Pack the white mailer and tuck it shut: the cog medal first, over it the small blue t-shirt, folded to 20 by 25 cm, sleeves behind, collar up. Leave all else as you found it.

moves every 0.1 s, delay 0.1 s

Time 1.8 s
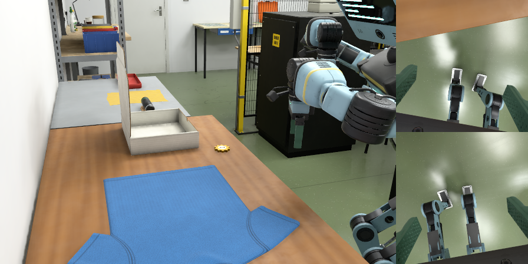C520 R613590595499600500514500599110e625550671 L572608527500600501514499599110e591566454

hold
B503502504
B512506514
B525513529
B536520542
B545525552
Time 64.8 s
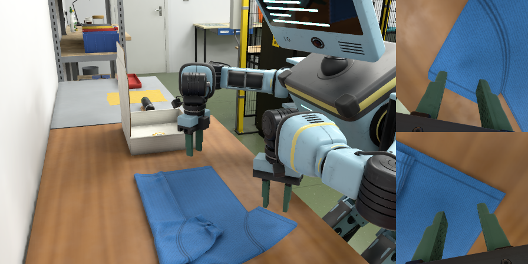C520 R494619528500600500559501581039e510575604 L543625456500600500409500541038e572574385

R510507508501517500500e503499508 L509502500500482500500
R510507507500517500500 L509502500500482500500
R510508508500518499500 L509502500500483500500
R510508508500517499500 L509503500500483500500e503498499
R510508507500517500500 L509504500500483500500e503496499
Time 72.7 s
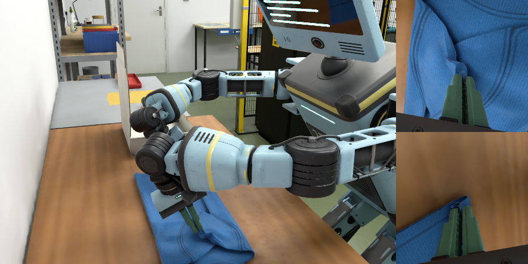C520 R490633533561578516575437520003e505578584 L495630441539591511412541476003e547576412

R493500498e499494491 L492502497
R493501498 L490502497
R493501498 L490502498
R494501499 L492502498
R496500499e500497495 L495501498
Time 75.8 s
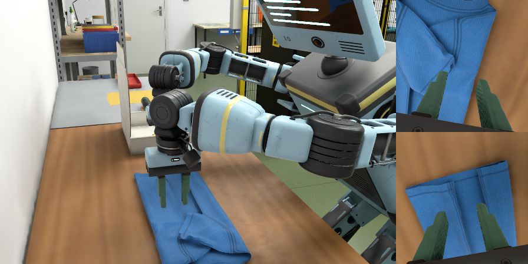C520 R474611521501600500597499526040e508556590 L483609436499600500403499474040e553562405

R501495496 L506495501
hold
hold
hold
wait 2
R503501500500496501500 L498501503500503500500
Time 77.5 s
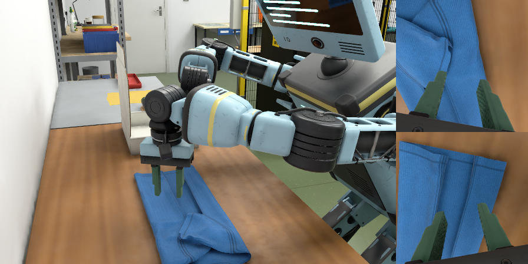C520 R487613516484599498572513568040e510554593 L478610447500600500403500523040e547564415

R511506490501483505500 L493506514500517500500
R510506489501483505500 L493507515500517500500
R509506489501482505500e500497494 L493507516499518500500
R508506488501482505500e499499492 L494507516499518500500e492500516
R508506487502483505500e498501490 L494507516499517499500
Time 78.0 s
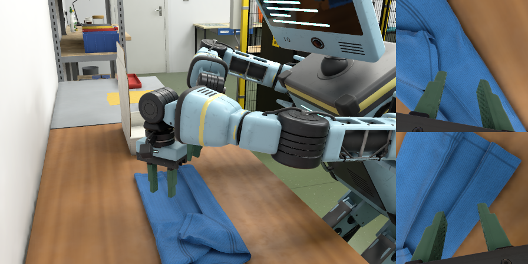C520 R492616510476597494545517588040e509554591 L474614456500600500415501553040e543566423

R509507485503483504500e498500486 L493507516499517499500
R509507484503483504500 L494509517498518499500
R509506482502483504500 L494508517498517499500
R509507481502483504500 L494508518498517499500
R508507480503483504500 L494509517499517499500
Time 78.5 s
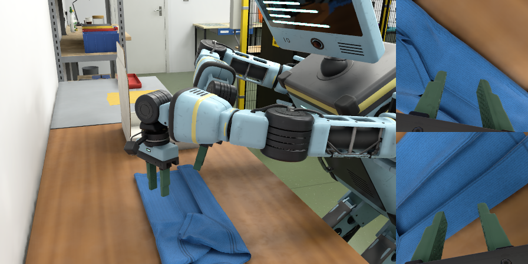C520 R497620502470595489513515598040e508554584 L471618465502600497437504578040e539568433

R508507479503483505500 L494509518499518499500
R508507478502483505500 L494509518498517499500
R508507479502484504500 L494509518498517499500
R506505482502487503500 L495508515499514499500
R504504486502490502500 L496506511499510500500
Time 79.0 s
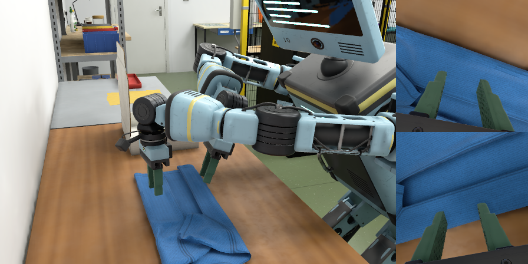C520 R501624491467593484481509598040e507556574 L468623474502600493465507594040e537570447

R503502492501494501500 L498503505499505500500
R501501498
hold
hold
hold
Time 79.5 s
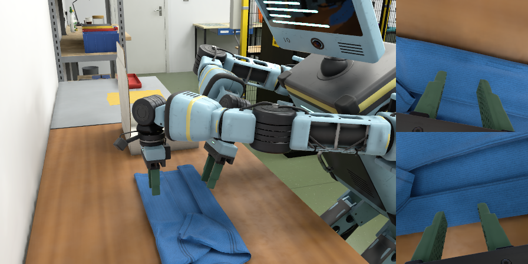C520 R502625487467593483471507595040e507556570 L467625477502600492474508596040e537572451

hold
B500497500
B501491500
B501485500
B501480500
B501475499
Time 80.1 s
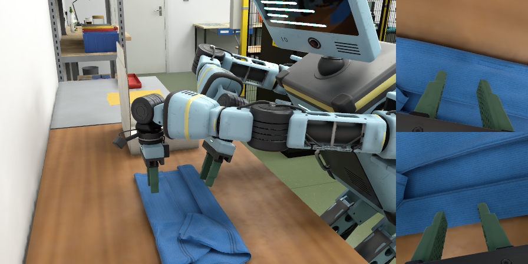C520 R501625491467593483471507595040e506556574 L466625481502600492474508596040e536572454

B501470499
L500500501 B501467499
B501465500
B501465500
B502465500
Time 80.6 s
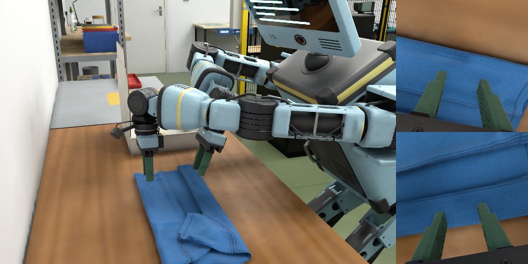C520 R496625508467593483471507596040e501556589 L461625498502600492474508596040e531572470

B502466499
B501468499
B501471499
B501476500
B501481500
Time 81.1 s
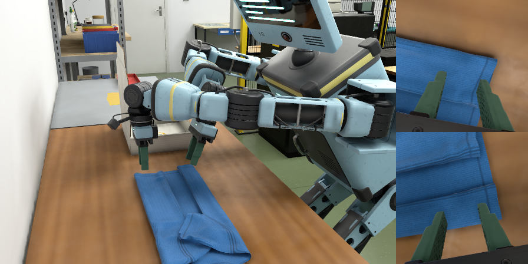C520 R491625524467593483472507596040e496556607 L456625515502600492475508596040e525571487

B500487500
B500493500
hold
hold
hold
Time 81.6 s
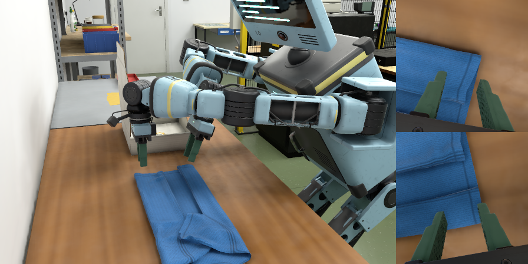C520 R489625529467593483472507596040e494556613 L454625519502600492475508596040e524571493

hold
hold
R499502501500500500503 L499503501500500500503
R497505503 L499507502
R496509505 L499511503
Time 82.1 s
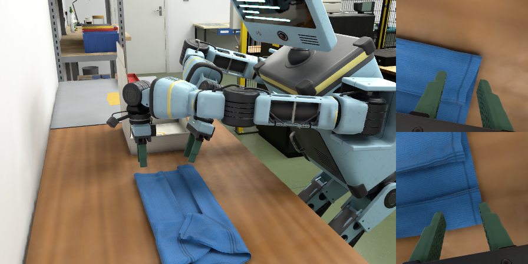C520 R489625529467593483472507596043e494556613 L454626520502600492475508596043e524572493

R496512505499500500500 L498513503
R497513504499499500500 L498515503499500500500
R498514502 L499516502
R499515501 L500516501
R500515500 L500515499
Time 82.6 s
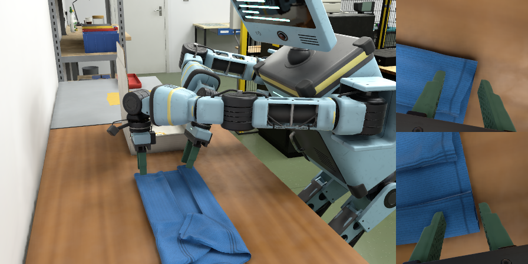C520 R487632531467593482471508595043e493560615 L454633521502600491475509596043e524576497

R500513500 L500512500
R500509500 L499508500
R501505500 L500504500
hold
L500501500
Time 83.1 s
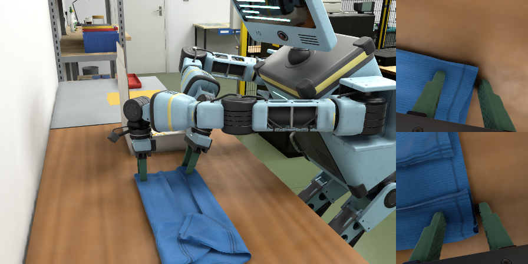C520 R487636531466592482471508595043e493564614 L454638521502600491474509596043e524579497

hold
R501503500500500499493 L500501500500500500494
R501503499 L500502499
R501503498500500499492 L501503497500500500488
R501503497500500500500 L501503496
R501503497500500500494 L501502496500500499493
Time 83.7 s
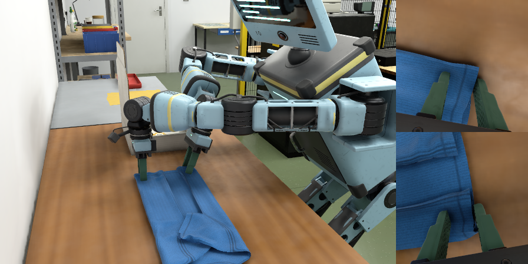C520 R488636531467592482471508595031e493564614 L454638521502600491475509596032e524579496

R501503497 L500502496
R501503497501500500493 L500502497500500500494
R501503497 L501502497
R500503498501500499494 L501503496500500500493
R500503497500500499500 L500503496
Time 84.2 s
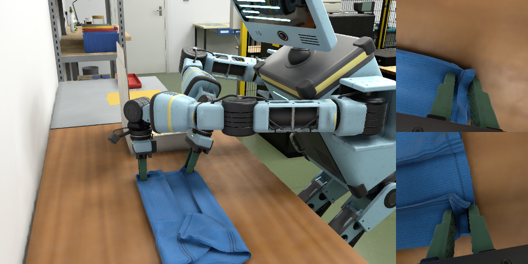C520 R488636529466592482471508595018e493564612 L454638519502600491474509596019e524579494

R501503497500500500496 L500503497500500500495
R501503497 L500503497
R501504497501500499495 L501503497
R501504497 L501503496
R501504497 L500503496
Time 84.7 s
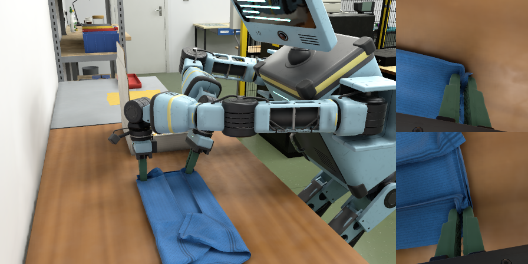C520 R488636527466592481471509595004e493564611 L455638518502600491474509596007e524578491

R500504498500500500500 L500503497
hold
hold
hold
R500498499 L500497499501500500500
R501491499502501500500 L500490498
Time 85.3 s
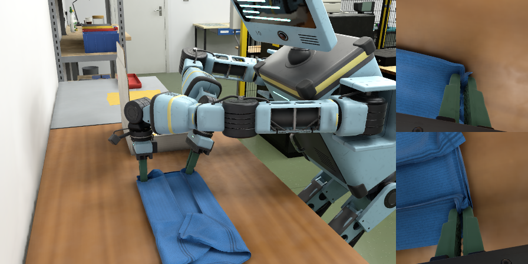C520 R489636527466592481471508595004e493564610 L455638517502600491474509596007e524578490

R501481497503501500500 L500481497502500500500
R502474495503501501500 L501474496503500501500
R503472494504502501500e506480488 L502473495505500501500
R503473492505502501500e507480485 L502473493505500501500
R502474489505502502500e508482482 L503474490505500501500
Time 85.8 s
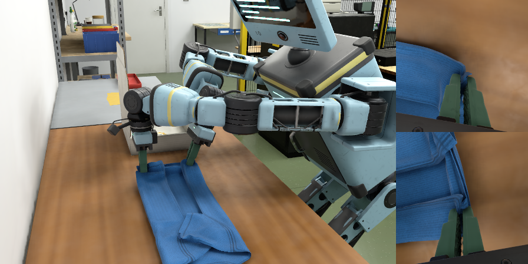C520 R490626525465593487473504596004e495557606 L455627515501600496474504597006e524573484

R503476488505502502500e509484479 L504475488506500502500
R505476486506502502500 L504476486506500502500
R505479485506502501500 L504478485506500501495
R504484486504502501500 L504483487505500501500
R503489490502502501500 L502489490503500501500
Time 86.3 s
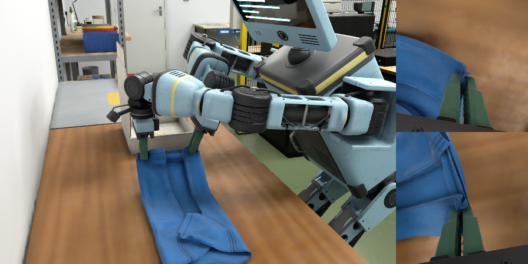C520 R492613518463593497476493597004e499549595 L457614508498600507474493596005e527567472

R502494495501501501500 L501495495
hold
L500500500
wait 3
B500501500
B500504500
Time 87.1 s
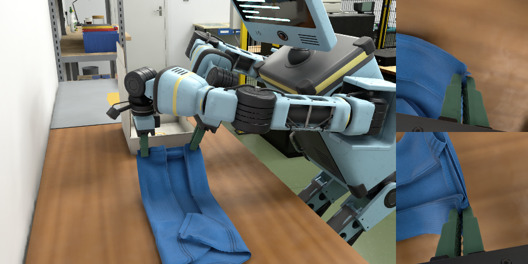C520 R492610515462592500478491597004e501548591 L458611505497600509474490596004e528566469

B500508500
L500500499501500500500 B500513500
B500517501
R500500499501500500500 B500520501
B500524500
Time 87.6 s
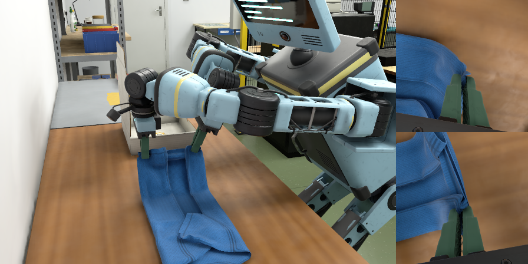C520 R494610511462592500478491597004e502548586 L459611501497600510474490596004e530566464

B500527500
B500530501
B500532501
B500535500
B500536500
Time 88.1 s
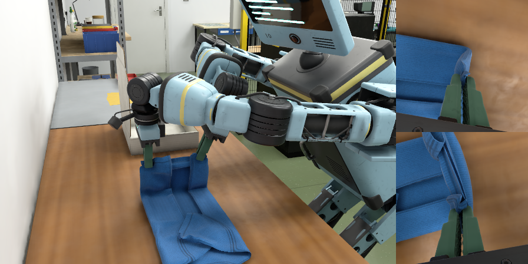C520 R498610496462592500478491597004e506548571 L463611486497599510474490596004e534566449

B500538501
B500538501
B500538501
B500538501
B500537501
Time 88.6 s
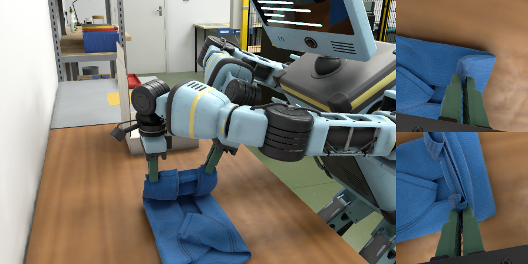C520 R503610476462592500478490597004e511548551 L468611466497599510474490596004e539566429

B500536500
B500534500
B500532501
B500530501
B500527500
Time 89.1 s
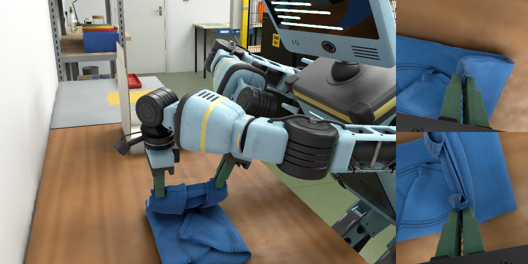C520 R508610457462592500477490597004e516548532 L473611447497599510474490596004e544566410

B500523500
B500520501
B500516501
B500512500
B500508500
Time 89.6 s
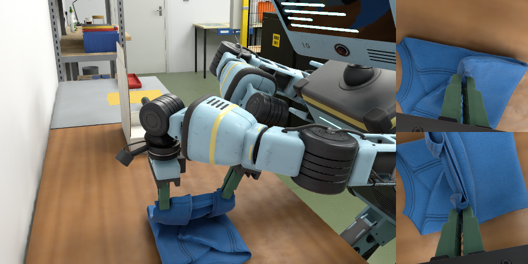C520 R511610445462592500477490597004e519548521 L476611435497599510474490596004e548566398

hold
hold
hold
hold
hold
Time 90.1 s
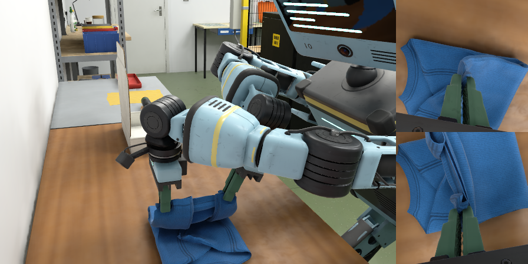C520 R512610443462592500477491597004e520548519 L477611433497599510474490596004e548566397

hold
hold
Re496511499
Re491524501
R500501500e490530501
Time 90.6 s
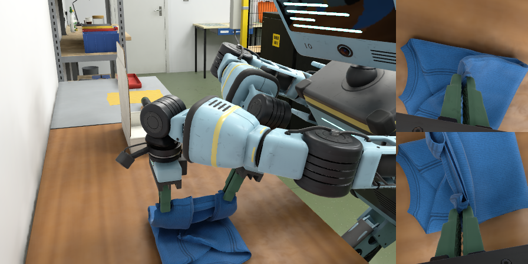C520 R512610443462592500477491597004e519549519 L477611433497599510474490596004e548566397

Re492530499
Re494528498
Re496529497
R501502497501500501500 L501502497501500500500
R502505493502501501500 L502505494502500500500
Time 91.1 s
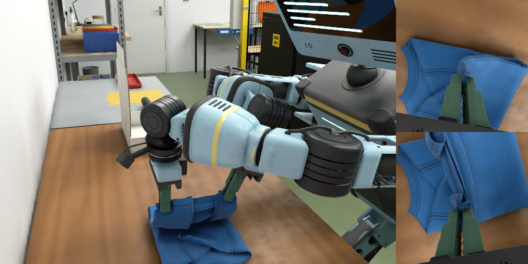C520 R512610443462592500477491597004e515565519 L477611433497599510474490596004e548566397

R504508488503502501500e507492484 L503508489504500501500
R504512485504502501500e510494480 L504512486505501502500
R504514485505502502500e511501476 L505515485505501502500
R504516486505502501500 L504515488505500501500
R504518489504502501500 L503519489505500501500
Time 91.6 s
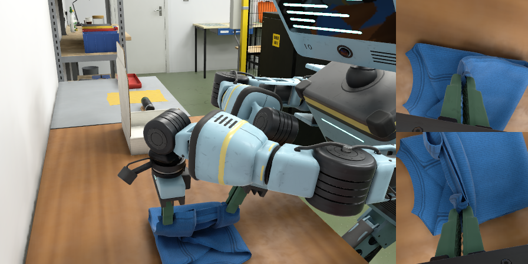C520 R513615437460591507480484597004e519565509 L479616427495599516475483595004e551570388

R503519490504502501500 L502520490505500501500
R502520492504502502500 L502521492505500501500
R502521493504502502500e508514486 L502521494504500501500
R501517495e505516490 L502518495503500501500
R501513497502501500500e503517495 L501513498503500501500
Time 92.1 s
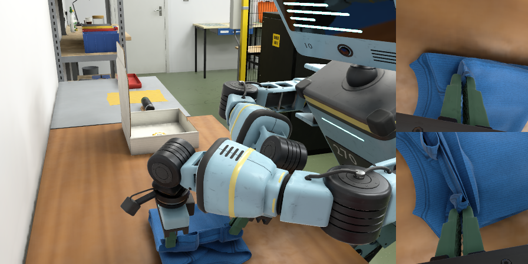C520 R515626432459590516485476596004e524571499 L480626422494597524475475593004e555577381

R501507499501500500500 L500507499
hold
hold
R499500501499500500510 L500500500499500500510
R500500500498499499514 L500500499497500499514
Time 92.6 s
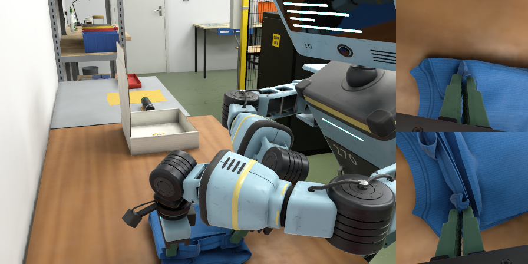C520 R515629431458589517485475596004e524575498 L480630421493596527475472593004e556580379

R500499499497498499500 L500499499496500499500
R501498497495498499510 L501498497494500499510
R502498493492497498500 L502498493492500498500
R503499489490496497500 L503498489490500497500
R505500481489496497500 L505499481489500496500
